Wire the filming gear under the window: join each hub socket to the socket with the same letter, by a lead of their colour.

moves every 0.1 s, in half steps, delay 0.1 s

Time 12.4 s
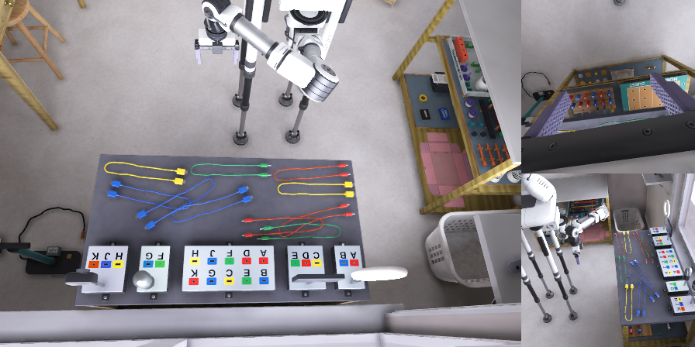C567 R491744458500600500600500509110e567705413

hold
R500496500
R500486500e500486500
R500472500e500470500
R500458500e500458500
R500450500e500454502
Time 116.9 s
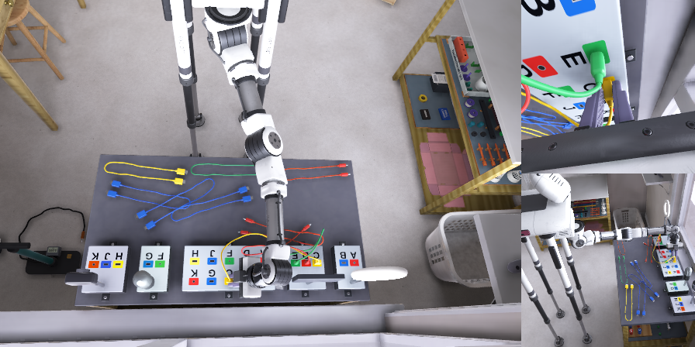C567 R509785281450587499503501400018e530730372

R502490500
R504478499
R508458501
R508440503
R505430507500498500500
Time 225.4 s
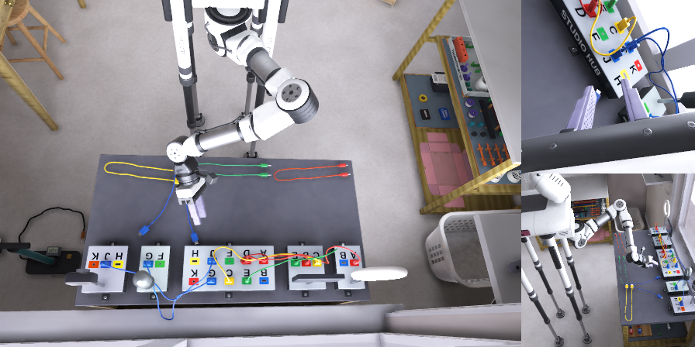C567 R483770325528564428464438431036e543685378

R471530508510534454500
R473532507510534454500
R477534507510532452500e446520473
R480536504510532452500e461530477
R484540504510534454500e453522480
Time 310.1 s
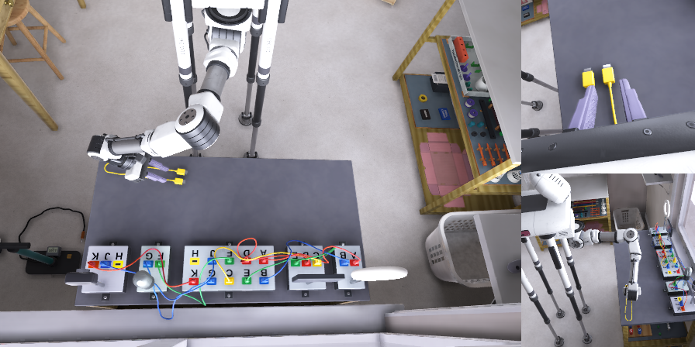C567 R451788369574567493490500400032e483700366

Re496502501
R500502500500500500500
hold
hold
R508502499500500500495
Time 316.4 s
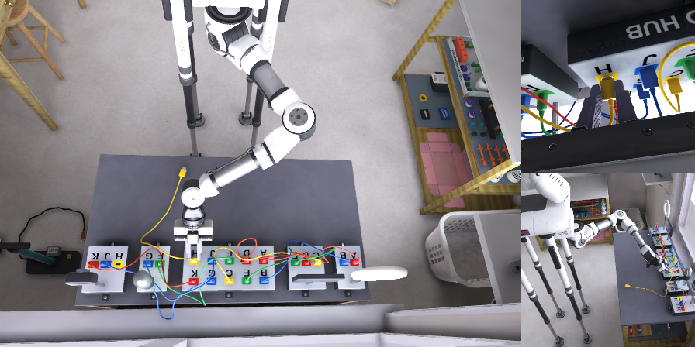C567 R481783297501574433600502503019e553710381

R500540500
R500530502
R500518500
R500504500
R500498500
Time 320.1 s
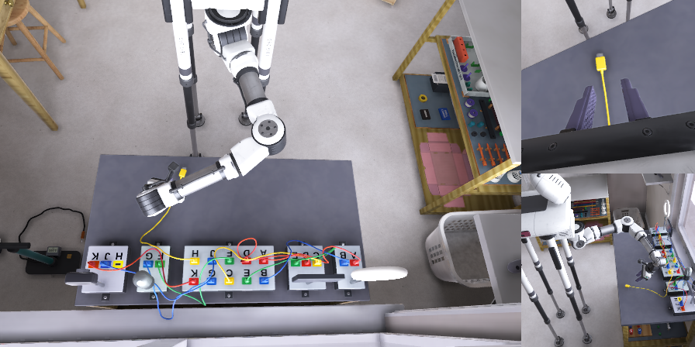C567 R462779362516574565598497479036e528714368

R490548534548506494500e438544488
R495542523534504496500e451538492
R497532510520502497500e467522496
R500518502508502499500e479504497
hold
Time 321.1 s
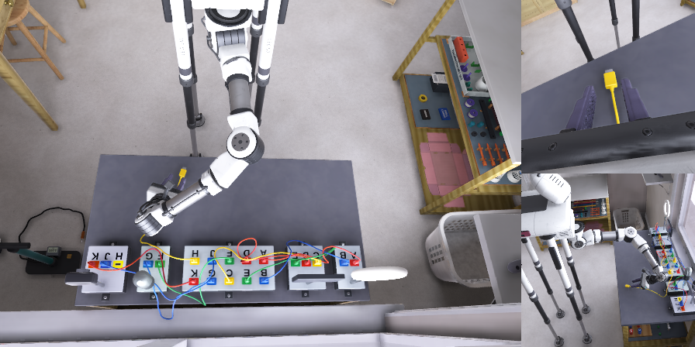C567 R461790369521553582597500475036e517721366

R511520537498498500500
R510524533
R507524523e513506504
R504520514e502506502
R501512508e502504502
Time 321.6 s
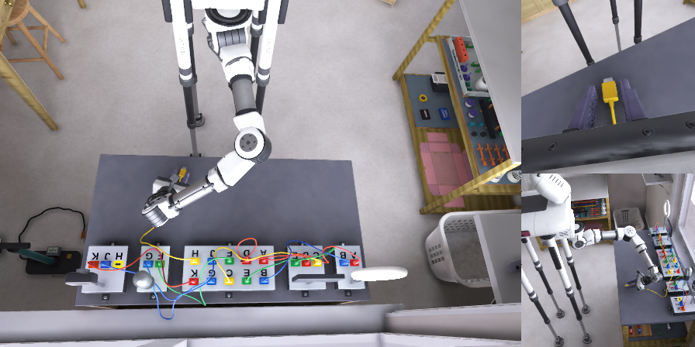C567 R463795376521553582597500476032e521724368

R501506504e500502500
hold
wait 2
R502500498500500500468
hold
R500500500
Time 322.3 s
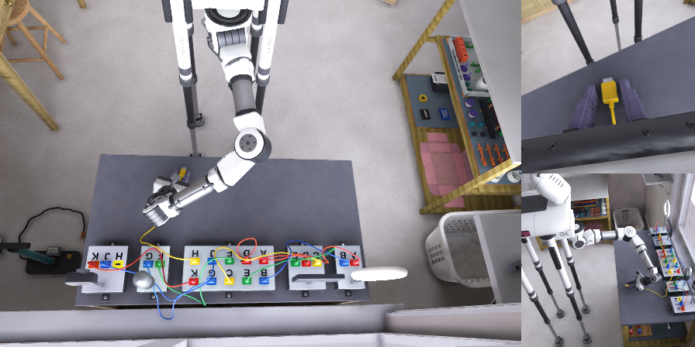C567 R464796376520553582597500476032e522724368

hold
hold
hold
R498496500
R496490501498500500500
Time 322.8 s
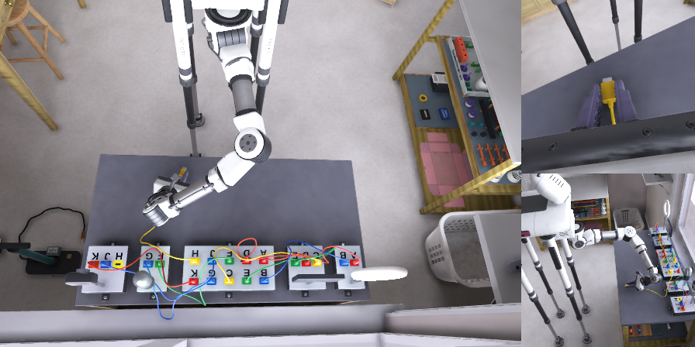C567 R463796376520553582597500476019e522724368

R485478496492500501500
R466468490484498502500
R444460485474496503500
R422456476464494505500e470442488
R413454463458494505500e460432487
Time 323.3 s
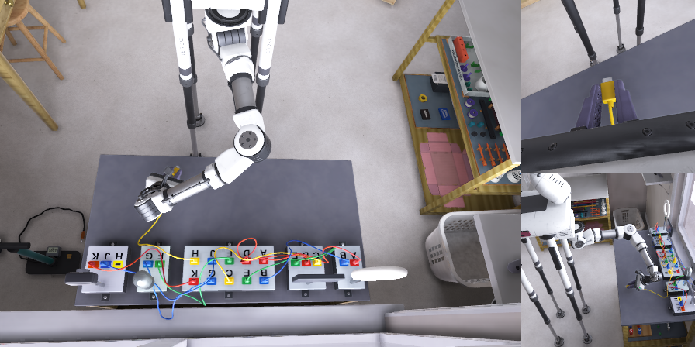C567 R454789374518565574597498478019e518714366

R411454453456494506500e457438491
R414454442454494506500e457440495
R417456434452494506500e453442498
R424456425452494506500e450442500
R431458416454494506500e452446504
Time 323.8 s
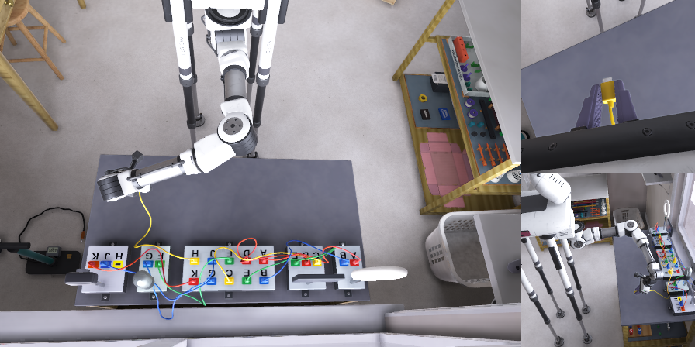C567 R431776360511590541599495485019e506698365

R438460407454494506500e454452506
R445462402454494506500e459458507
R456466395452494506500e467464508
R468474387452494506500e471472508
R479482382454494506500e474482505
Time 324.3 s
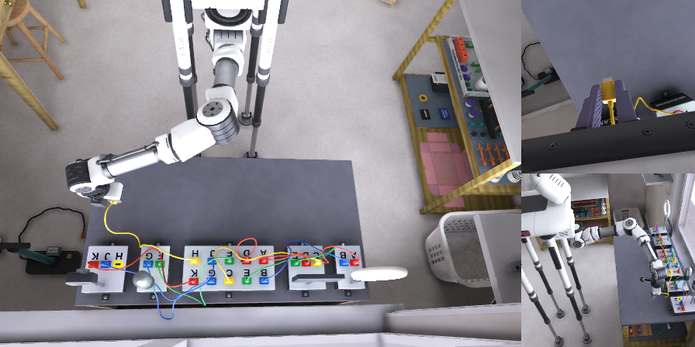C567 R416766334505600501600495493019e495688367

R493494380454494504500e484492504
R510508384452494504500e496498501
R526520388452494506500e510502499
R534532405458496505500e516510496
R537548427466496504500e515520494
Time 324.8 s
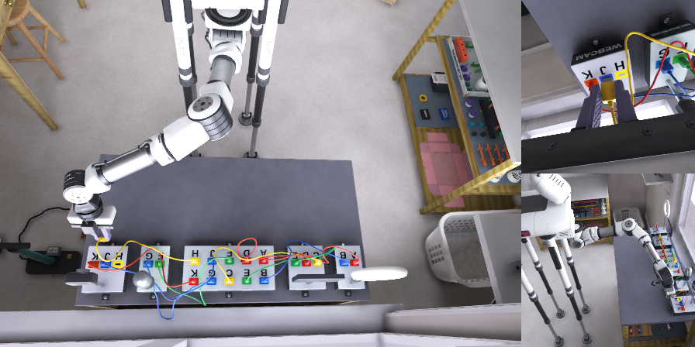C567 R417766303501592460600499500019e494688367

R530556452476496501500e505526493
R519556473488498500500e497528494
R509544489496500501500
R504528498
R502514500
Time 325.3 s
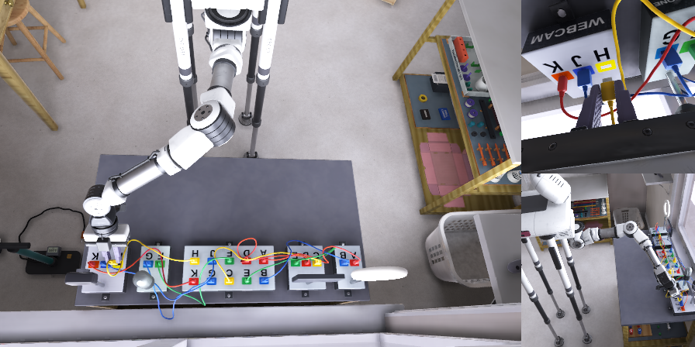C567 R422779294501585447600500502019e494694365

hold
hold
R502502502
hold
hold
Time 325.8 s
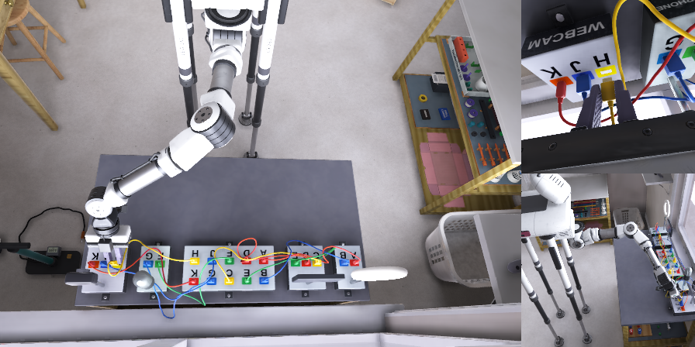C567 R422780294501585447600500502019e494694365

R498506500
R498510500
R498512500
R500512500
R500514500
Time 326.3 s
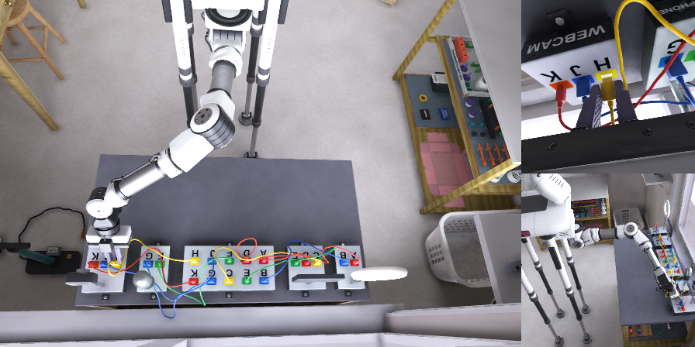C567 R422782294501585447600500502019e494696365

R500516500
R500522500
R500530500
R500538500e490512499
R500542500e490514499
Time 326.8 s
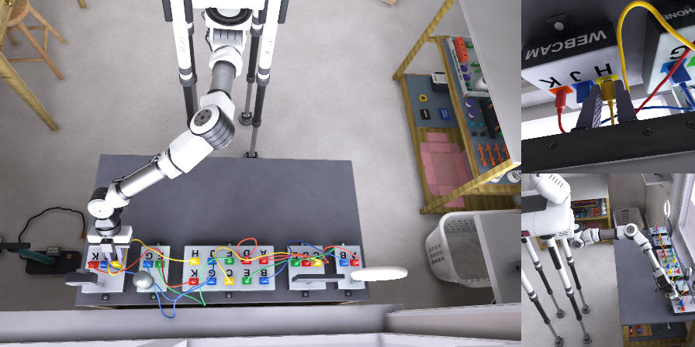C567 R422784294501584446600500502019e493697365

R500536500e494516499
R500534500e498520498
R500520500
R500506500
R500500500
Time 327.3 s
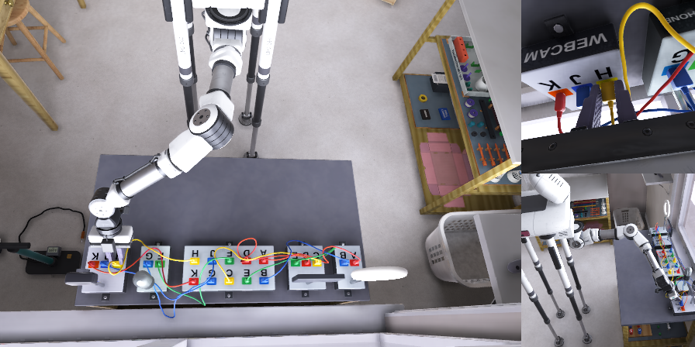C567 R422785294501584446600501502019e493697365

R500498500
hold
hold
R500498500500500498510
R500498500500500498507
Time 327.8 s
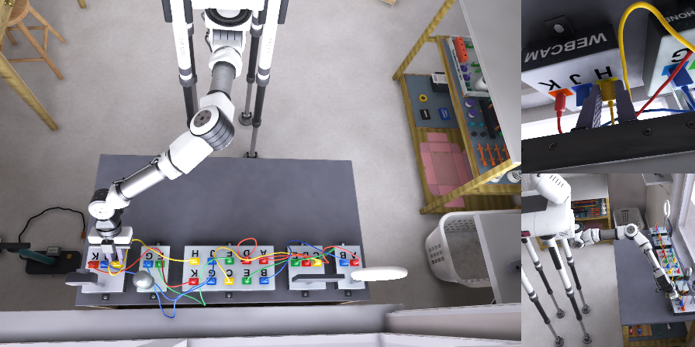C567 R422785294501585447600500502019e493697365

hold
R500498500
R500496502
R499490506
R500476512
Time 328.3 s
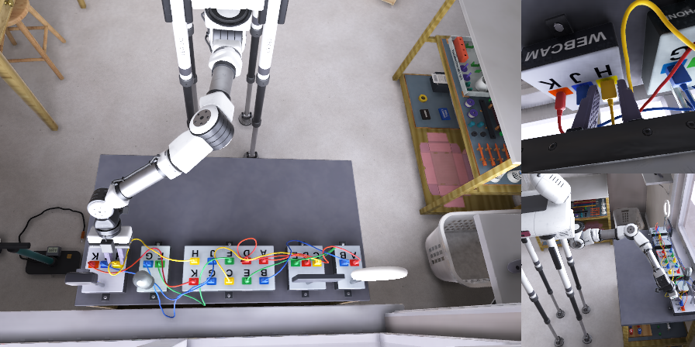C567 R422783295501585447600500502026e493696365

R499460520e513464506
R500446534e513450508
R500442550e529458508
R498438565e537466507
R498440577e539474507
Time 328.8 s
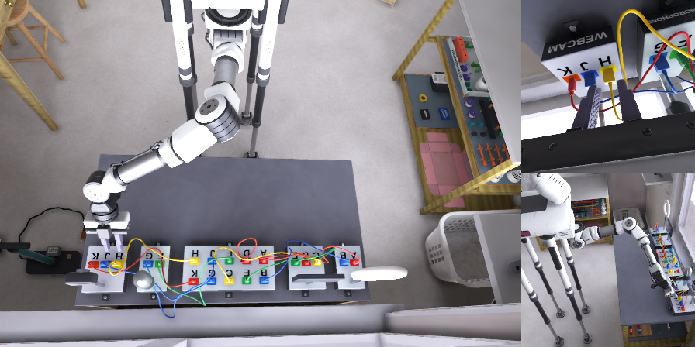C567 R422770306501585447600500502026e499686367

R496442581e537478507
R498450577e533492504
R498460563e524500501
R499474540
R499486522
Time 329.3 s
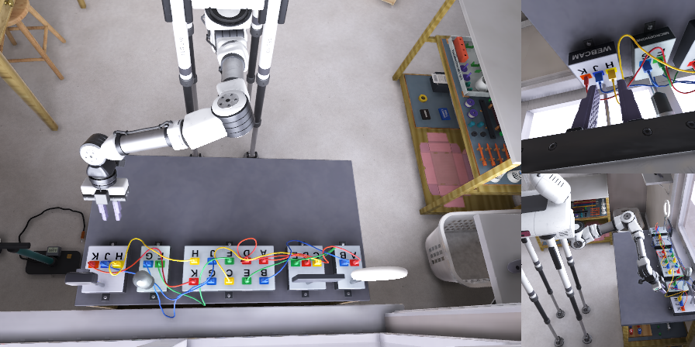C567 R421757324501585447600500502026e507683368

hold
hold
hold
hold
hold
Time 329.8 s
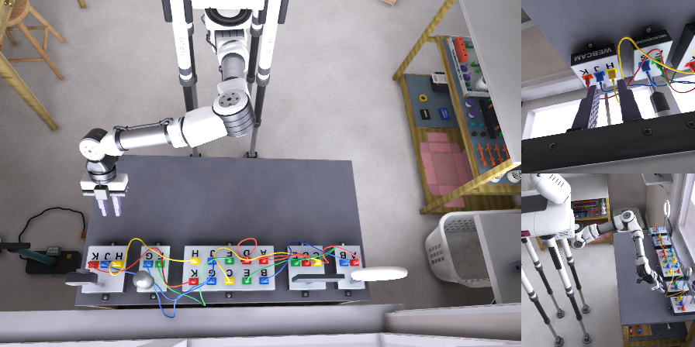C567 R421757325501585447600500502026e507683368

hold
hold
hold
hold
hold
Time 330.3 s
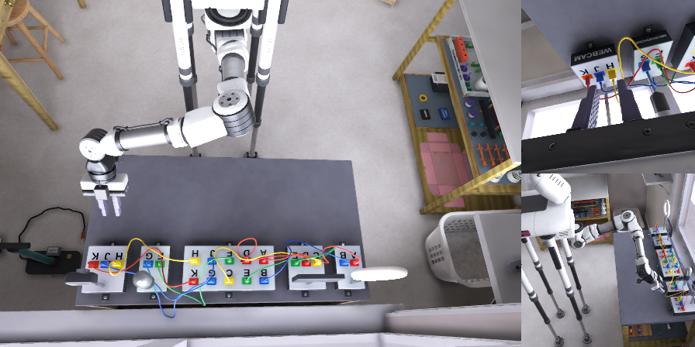C567 R421757325501585447600500502026e507683368

done
